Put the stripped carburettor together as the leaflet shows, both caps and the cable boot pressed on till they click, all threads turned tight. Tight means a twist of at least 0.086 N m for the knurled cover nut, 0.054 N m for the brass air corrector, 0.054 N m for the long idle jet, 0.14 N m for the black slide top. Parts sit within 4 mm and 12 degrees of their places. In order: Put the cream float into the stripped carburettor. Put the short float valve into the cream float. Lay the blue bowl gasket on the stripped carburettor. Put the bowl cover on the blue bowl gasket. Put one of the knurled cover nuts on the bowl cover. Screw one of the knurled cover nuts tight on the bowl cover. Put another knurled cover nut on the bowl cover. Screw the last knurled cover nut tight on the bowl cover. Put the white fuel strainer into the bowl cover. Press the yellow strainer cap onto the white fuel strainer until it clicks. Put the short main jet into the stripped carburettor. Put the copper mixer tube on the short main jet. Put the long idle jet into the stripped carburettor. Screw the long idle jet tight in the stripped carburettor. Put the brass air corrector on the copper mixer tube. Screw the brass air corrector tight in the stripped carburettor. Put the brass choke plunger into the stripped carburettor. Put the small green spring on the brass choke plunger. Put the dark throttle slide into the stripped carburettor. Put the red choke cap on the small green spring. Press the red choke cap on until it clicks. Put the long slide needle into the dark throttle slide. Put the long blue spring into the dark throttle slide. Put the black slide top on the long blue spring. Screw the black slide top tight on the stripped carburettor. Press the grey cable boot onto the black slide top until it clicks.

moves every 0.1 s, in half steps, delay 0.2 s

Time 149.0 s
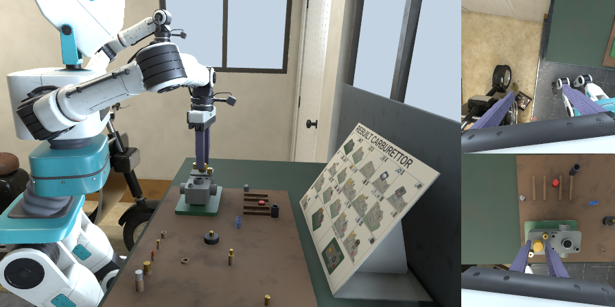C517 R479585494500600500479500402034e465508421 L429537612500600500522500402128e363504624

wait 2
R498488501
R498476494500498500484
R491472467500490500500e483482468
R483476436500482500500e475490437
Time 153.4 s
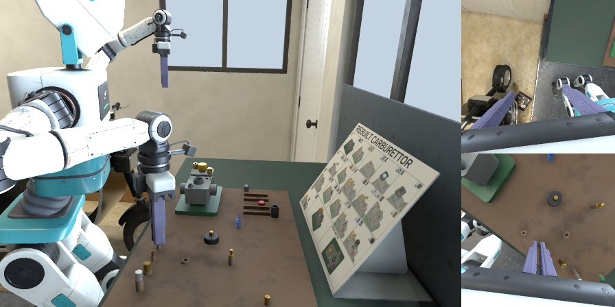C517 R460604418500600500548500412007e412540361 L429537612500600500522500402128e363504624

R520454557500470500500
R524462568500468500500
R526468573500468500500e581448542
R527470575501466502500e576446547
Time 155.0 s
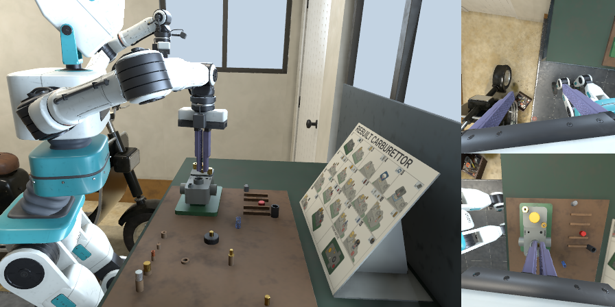C517 R482583479499600499599501488007e463512409 L429537612500600500522500402128e363504624

R500522500
R499506498
hold
hold
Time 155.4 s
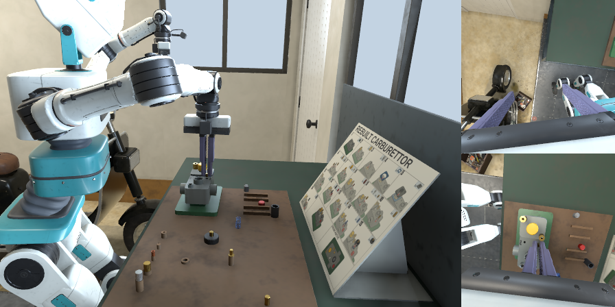C517 R483588482499600500600501493007e464514410 L429537612500600500522500402128e363504624

R500510500
R500518500
hold
R500502500
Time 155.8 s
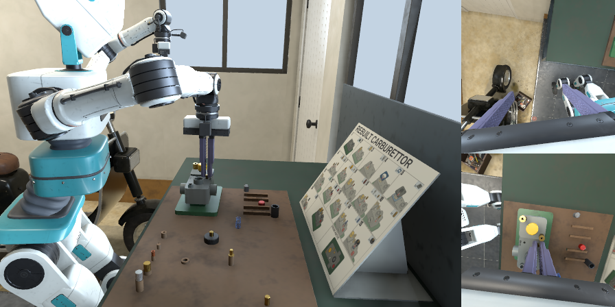C517 R483590482500600500600500493007e464515410 L429537612500600500522500402128e363504624

R500500500
hold
R500500500500500500506
hold
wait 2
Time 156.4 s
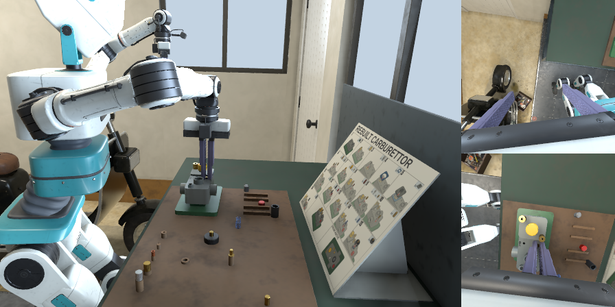C517 R483591482500600500600500493012e464515410 L429537612500600500522500402128e363504624

hold
hold
R500488500
R500478500
R500470500
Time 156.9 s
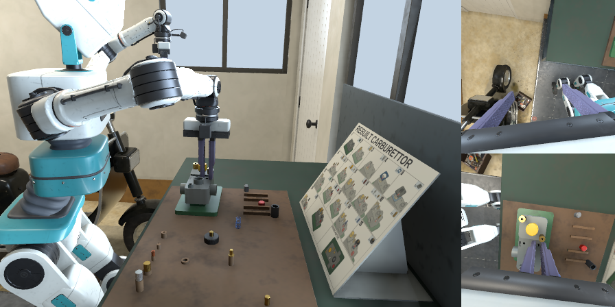C517 R483591482500600500600500493013e464515410 L429537612500600500522500402128e363504624

R498468494500500500505
R490472468
R480480437
R474496416
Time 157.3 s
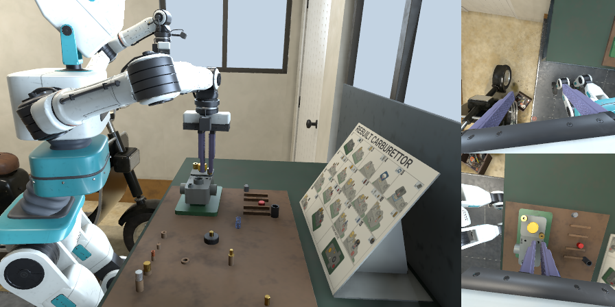C517 R483584481500600500600500493013e462513407 L429537612500600500522500402128e363504624

R473510408500498500500e451514414
R471520404
R469524405
R469528405
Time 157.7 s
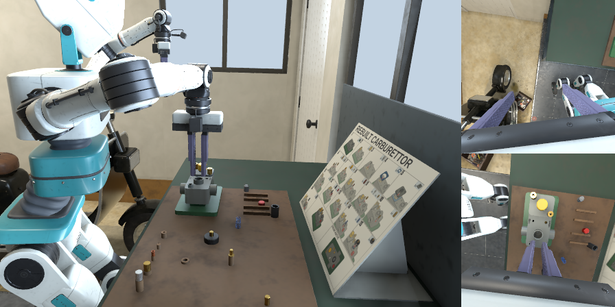C517 R477584462501600501600500494018e451516388 L429537612500600500522500402128e363504624

R472528406
R470530407
R470532407498498501500
R470532407
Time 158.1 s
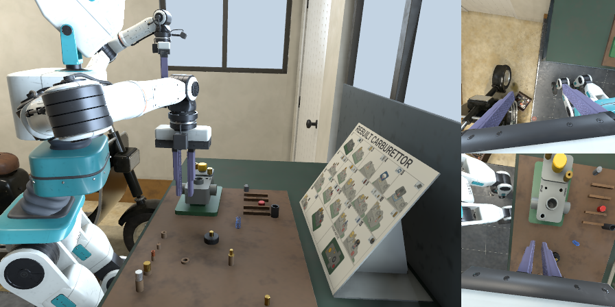C517 R470590441500600501600500494018e434527371 L429537612500600500522500402128e363504624

R471530408
R473530410
R475530415
R478524433e429538489
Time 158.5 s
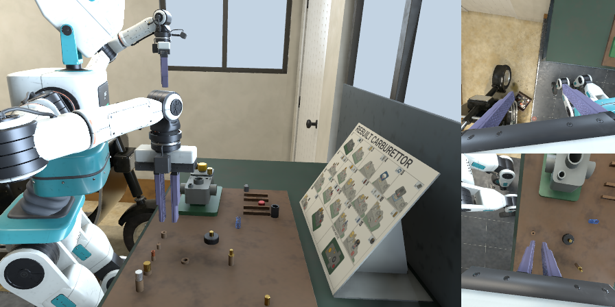C517 R463597420500600501600500495018e413539361 L429537612500600500522500402128e363504624

R485516456
R494508479
R499504492
hold
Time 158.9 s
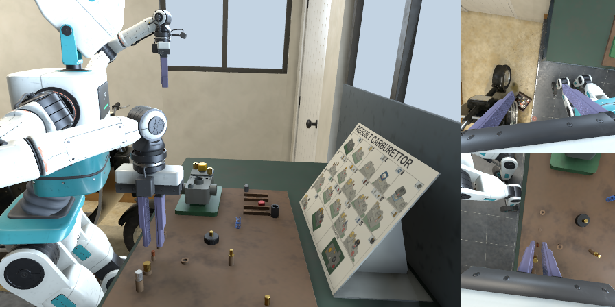C517 R459602407500600501600500495018e401545360 L429537612500600500522500402128e363504624

hold
hold
hold
R501514502
R501524502
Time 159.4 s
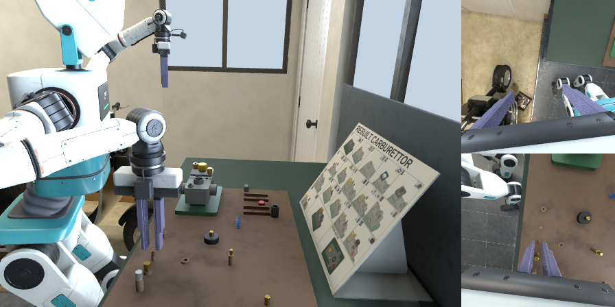C517 R459602407500600500600500495018e401545360 L429537612500600500522500402128e363504624

R500518500
hold
hold
R500500500500498500492
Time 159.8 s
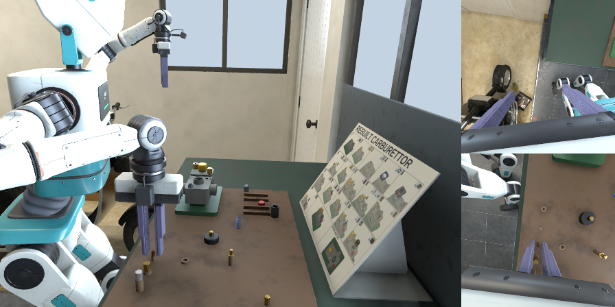C517 R459606407500600500600500495018e401544360 L429537612500600500522500402128e363504624

hold
R500500500500500500500
hold
hold
R499500498500500500496
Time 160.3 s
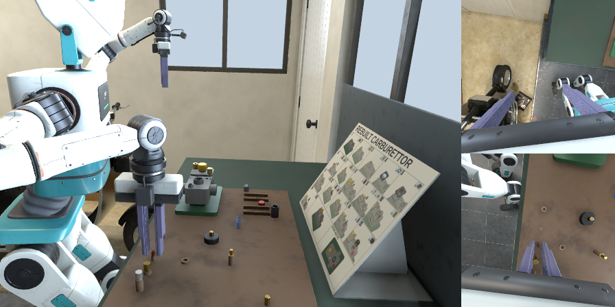C517 R459606407500600500600500495011e401544360 L429537612500600500522500402128e363504624

hold
R500500500
hold
R500500500500500500497
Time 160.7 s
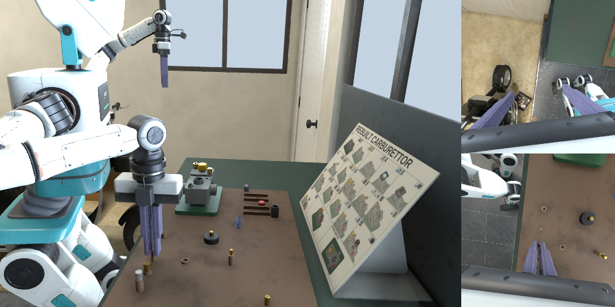C517 R459606407500600500600500495007e401544360 L429537612500600500522500402128e363504624

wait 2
R500490500
R501478504
R507464523
R514452548
R522454569
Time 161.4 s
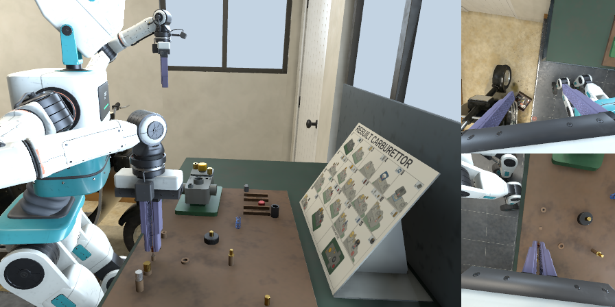C517 R460601409500600500600500495007e404543360 L429537612500600500522500402128e363504624

R528460582500502500500
R527466586
R526472589e589444540
R529476590
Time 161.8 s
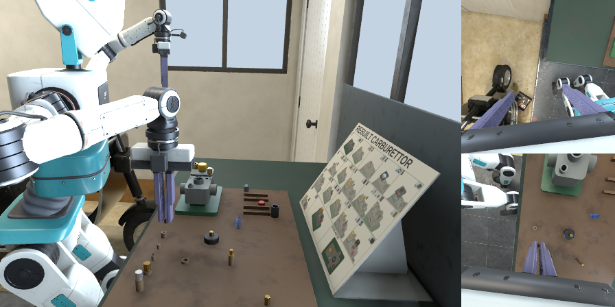C517 R465591426500600500600500494007e423533365 L429537612500600500522500402128e363504624

R529476590
R527480590
R529480592502502499500
R529482592e563460574
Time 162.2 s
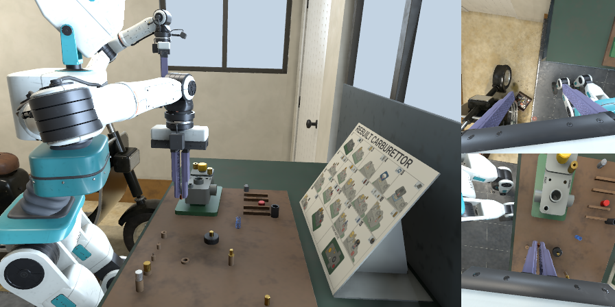C517 R472586446500600499600500494007e442522378 L429537612500600500522500402128e363504624

R529484592e556462577
R529488592
R529492592
R526502584502502499500
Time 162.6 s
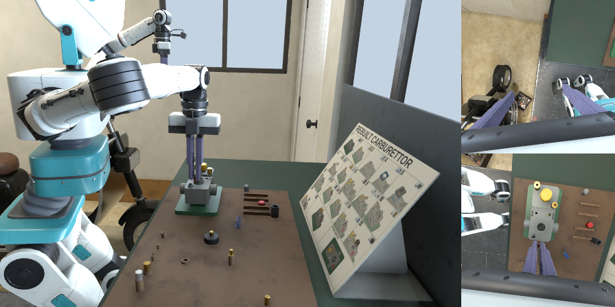C517 R478583467500600499600500493007e456514396 L429537612500600500522500402128e363504624

R525514574
R515526544
R505532513
R500522500
